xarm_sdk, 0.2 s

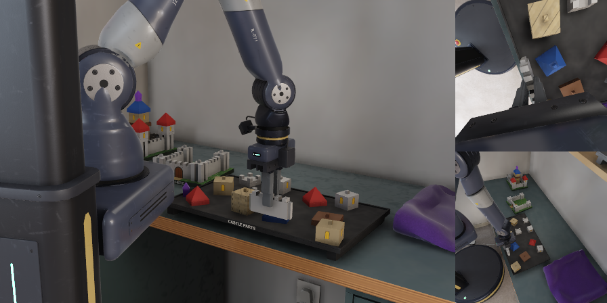R 241 -280 825, 1 0 -100, 92 -39 1, 13. Base. Camera -829 -439 1202, 94 22 -25, 23 -97 1
arm.set_servo_cartesian([241.1, -280.4, 824.8, 179.6, 0.0, 67.3])
arm.set_gripper_position(100)
base.move(0.0, 0.0, 0.0)

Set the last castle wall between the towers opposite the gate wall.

arm.set_servo_cartesian([255.9, -270.1, 857.2, 179.7, -0.3, 67.6])
arm.set_gripper_position(0)
base.move(-0.1, 0.0, 0.0)
